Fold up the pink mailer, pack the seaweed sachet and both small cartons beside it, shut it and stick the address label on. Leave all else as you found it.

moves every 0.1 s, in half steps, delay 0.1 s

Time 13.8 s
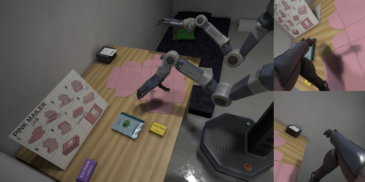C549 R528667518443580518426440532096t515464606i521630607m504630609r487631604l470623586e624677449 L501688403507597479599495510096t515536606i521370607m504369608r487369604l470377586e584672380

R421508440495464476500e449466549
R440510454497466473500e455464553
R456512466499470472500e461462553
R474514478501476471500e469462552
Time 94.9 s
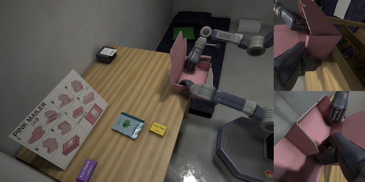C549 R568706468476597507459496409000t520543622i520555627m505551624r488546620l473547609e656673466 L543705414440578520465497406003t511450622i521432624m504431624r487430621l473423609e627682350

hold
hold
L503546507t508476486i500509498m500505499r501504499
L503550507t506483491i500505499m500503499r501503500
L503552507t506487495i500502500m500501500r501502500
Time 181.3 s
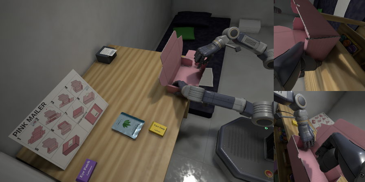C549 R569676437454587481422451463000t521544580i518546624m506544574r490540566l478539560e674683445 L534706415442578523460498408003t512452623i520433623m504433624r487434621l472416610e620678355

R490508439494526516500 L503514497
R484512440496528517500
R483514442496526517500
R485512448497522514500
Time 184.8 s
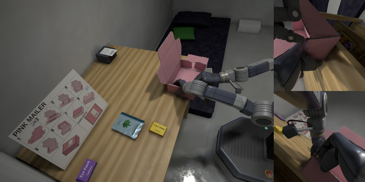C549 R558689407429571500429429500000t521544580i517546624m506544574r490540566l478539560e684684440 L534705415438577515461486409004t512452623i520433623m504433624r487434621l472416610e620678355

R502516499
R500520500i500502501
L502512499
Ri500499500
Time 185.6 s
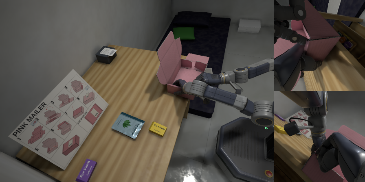C549 R559690407428570499430428500000t521544580i517551625m506544574r490540566l478539560e685684440 L534705415437576515461486409004t512452623i520433623m504433624r487434621l472416610e620678355

R497510499i501495498
R497496499i501494498
R498482496
R499484492i500498499
R499494492
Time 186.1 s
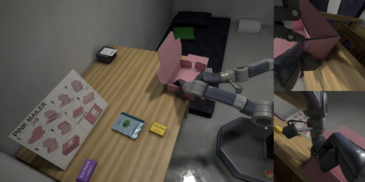C549 R558688407429570500430429500000t521544580i518545624m506544574r490540566l478539560e684684440 L534706416437576515461486409004t512452623i520433623m504433624r487434621l472416610e620679355

R500506496
R502514499i499504502
R502516499
R503518501i500502501
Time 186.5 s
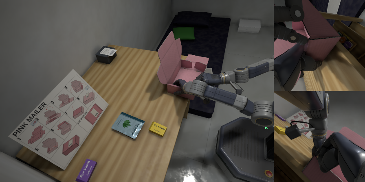C549 R558689406429570500430429499000t521543580i518546624m506544574r490540566l478539560e683684440 L534705415437576515461485409004t512452623i520433623m504433624r487434621l472416610e620679355

R503522501i500502501
R501526502
R499532503
R499534503i500496499
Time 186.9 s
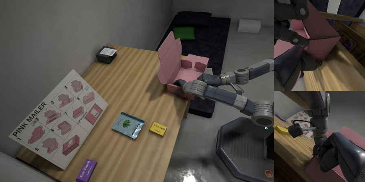C549 R559690405428569499431428499000t521544580i517553626m506544574r490540566l478539560e684684440 L534705415437576515461485409004t512452623i520433623m504433624r487434621l472416610e620678355

R499530507i500495499
Ri501490497
Ri501490497
Ri501492497
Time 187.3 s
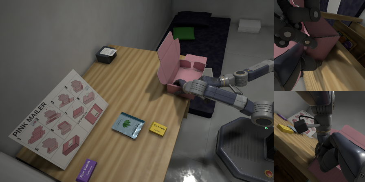C549 R559694405429570499430429499000t521544580i517553626m506544574r490540566l478539560e684684440 L534705416437577514462485409004t512452623i520433623m504433624r487434621l472416610e620679355

Ri501491497
Ri501490497
R503506507
R504486505i501490496
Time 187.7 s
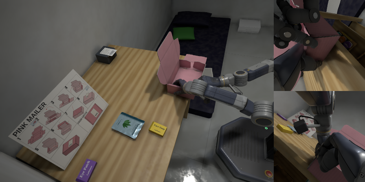C549 R558694405429570499430429499000t521544580i517551626m506544574r490540566l478539560e684684440 L534705416437577513462485409004t512452623i520433623m504433624r487434621l472416610e620679355

R508462503499504498500i502490496 Lt507465479r501504499
R510442509500500496500i501491497
R513436521501496493500
R512450530502490488500i499504502
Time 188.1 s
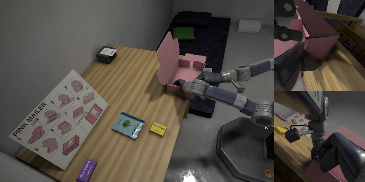C549 R560685406431572500428431499000t521544580i518541622m506544574r490540566l478539560e683684440 L534705416437576514462485409004t512452623i520433623m504434624r488435621l472416610e620679355

R511464537502484484500i499505502
R510470539503482481500
R505482543505476476500i500503501
R500492548507470471500
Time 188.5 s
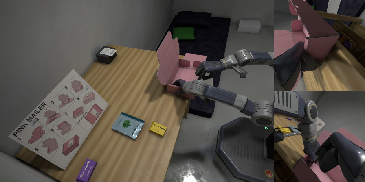C549 R563678414441581494420441489000t521544580i517546624m506544574r490540566l478539560e683684440 L534705416437577514462485409004t512452623i520433623m504434624r488435621l472416610e620679355

R498494546509468468500
R498496546510468468500
R497496549509468468500
R495496545509468470500
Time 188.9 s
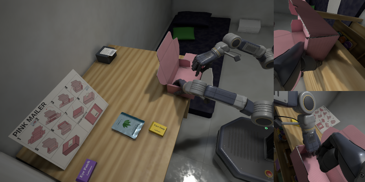C549 R563677425464593489414463465000t521544580i518546624m506544574r490540566l478539560e669682446 L534705416437577514462485409004t512452623i520433623m504434624r488435621l472416610e620679355

R489500531515470472500
R483506516519470473500
R478508505522470474500
R476510499523470477500
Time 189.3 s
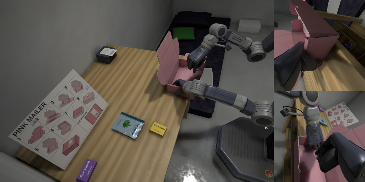C549 R561678432487599494420486442000t521544580i518546624m506544574r490540566l478539560e652674455 L534705416437577514462485409004t512452623i520433623m504434624r488435621l472416610e620679355

R476512499523472477500
R476512499523472477500
R476512499523470477500
R475512497521470478500
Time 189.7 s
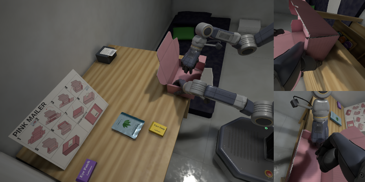C549 R556681432505599512435512425000t521544580i518546624m506544574r490540566l478539560e637663458 L534705416437577514462485409004t512452623i520433623m504434624r488435621l472416610e620679355

R475512497522470480500
R478512498522472480500
R489508500514484488500
R498502501
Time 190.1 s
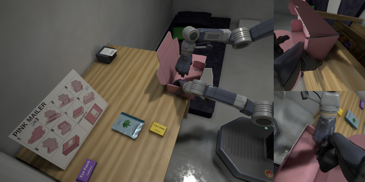C549 R551683433516594529456534417000t521544580i518546624m506544574r490540566l478539560e624649455 L534705416437577514462485409004t512452623i520433623m504434624r488435621l472416610e620679355

hold
hold
R494494500489496511500
R487486499481494521500
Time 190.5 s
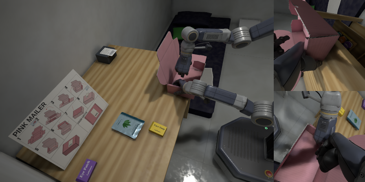C549 R551683433516594530456534417000t521544580i518546624m506544574r490540566l478539560e623647455 L534705416437577514462485409004t512452623i520433623m504434624r488435621l472416610e620679355

R487482499479494524500
R485484500479494524500 Lt506465478r500503500
R485484500478492524500
R485486500479492524500
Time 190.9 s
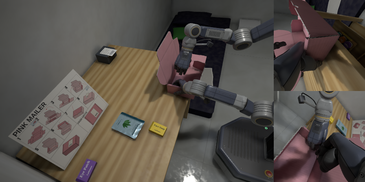C549 R547680432496599514457511410000t521544580i518546624m506544574r490540566l478539560e627652457 L534705416437577514462485409004t512452623i520433623m504434624r488435621l472416610e620679355

R481490497479494524500
R475496491479494524500
R465506484479494524500
R458516476480492526500
